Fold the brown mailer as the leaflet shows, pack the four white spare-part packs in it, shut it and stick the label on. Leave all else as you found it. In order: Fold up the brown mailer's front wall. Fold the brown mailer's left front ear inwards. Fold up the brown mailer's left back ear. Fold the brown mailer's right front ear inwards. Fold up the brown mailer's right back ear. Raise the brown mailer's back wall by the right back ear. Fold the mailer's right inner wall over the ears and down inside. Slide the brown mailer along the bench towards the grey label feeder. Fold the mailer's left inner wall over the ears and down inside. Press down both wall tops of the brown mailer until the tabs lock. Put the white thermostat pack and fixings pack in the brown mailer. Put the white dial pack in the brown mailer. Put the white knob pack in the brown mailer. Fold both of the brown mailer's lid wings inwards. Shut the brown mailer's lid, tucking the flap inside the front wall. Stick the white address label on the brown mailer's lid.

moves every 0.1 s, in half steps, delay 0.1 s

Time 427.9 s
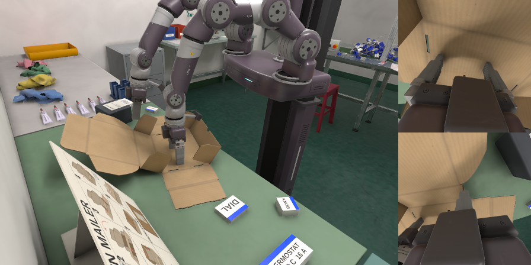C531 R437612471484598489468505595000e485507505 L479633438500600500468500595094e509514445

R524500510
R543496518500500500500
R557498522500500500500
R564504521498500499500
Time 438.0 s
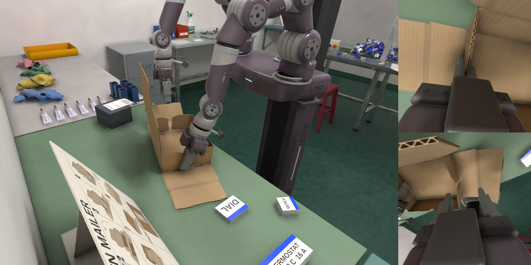C531 R464600495506598479470522593045e492486526 L486631419463592488469500595006e530514437

R473532586464500486481
R478552573463498488500
R485564554463498488500
R497560517465500489500
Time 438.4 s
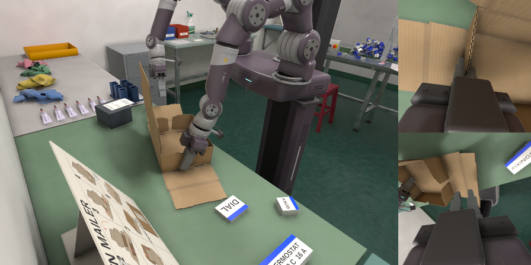C531 R458608512516586452473550582016e479500544 L486631419463592488469500595006e530514437

R510548478468500488500
R521526448481500493500
R528508428494500499514
R534506418
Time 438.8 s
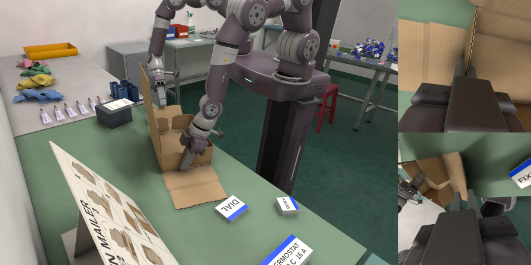C531 R459615508520575436477567571017e475508544 L486632420464592488470500595007e529514437

R538520407499498497520
R541532399
R496502495500500500500 L496504495501500498500 B500500500
hold
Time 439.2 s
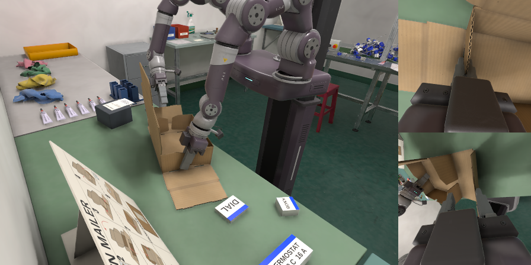C531 R460612503519576438476565573050e477505541 L486632420464593489470500595007e529513437

L497504494499500502500
R504504493498500499490
R504504493
hold
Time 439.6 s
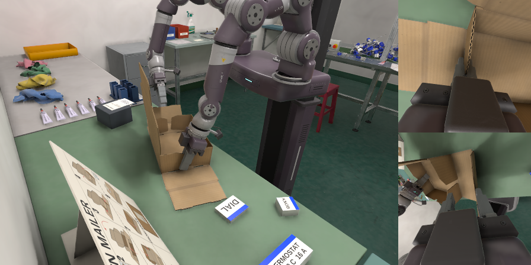C531 R460611503519576438477565573045e477505541 L486632419464593489470500595006e529514436

R503502495499498502510
R498488508498498499500 L502510501499500502500
R488468525497496498484 L504520500498498503500
R479462548497496498500 L504522500497498505500
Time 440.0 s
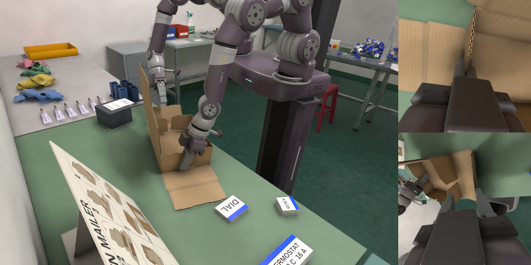C531 R459609504520575438477566572049e477504544 L486632419464593489470500595006e529514437

R477476563497498498481
R478506561 L504524500
R482536550
R491558527
